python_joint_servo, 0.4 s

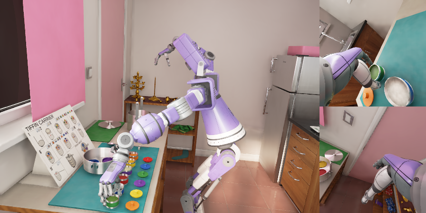R joints 19 124 33 89 115 -77 17, 464 -370 480, 0 0 -100, 100 0 0, 96, tips 15 -12 123, 21 106 124, 4 106 125, -13 107 122. L joints 103 88 -113 50 71 -43 51, 269 816 40, -23 8 -97, -30 -95 -1, 42, tips 15 -8 125, 15 -85 126, 6 -43 74, -10 -41 66. Torso joints 443. Base. Camera -129 1540 623, 29 -93 -24, -95 -31 6
right.servo_j([0.328, 2.157, 0.582, 1.553, 2.003, -1.341, 0.301])
right.gripper.move(0.096)
right.move_thumb(0.015, -0.012, 0.123)
right.move_index(0.021, 0.106, 0.124)
right.move_middle(0.004, 0.106, 0.125)
right.move_ring(-0.013, 0.107, 0.122)
left.servo_j([1.790, 1.534, -1.966, 0.867, 1.241, -0.748, 0.883])
left.gripper.move(0.042)
left.move_thumb(0.015, -0.008, 0.125)
left.move_index(0.015, -0.085, 0.126)
left.move_middle(0.006, -0.043, 0.074)
left.move_ring(-0.010, -0.041, 0.066)
torso.move(0.443)
base.move(0.000, 0.000, 0.000)

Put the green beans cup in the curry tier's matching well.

left.gripper.move(0.027)
left.move_thumb(0.015, -0.015, 0.125)
left.move_index(0.015, -0.077, 0.126)
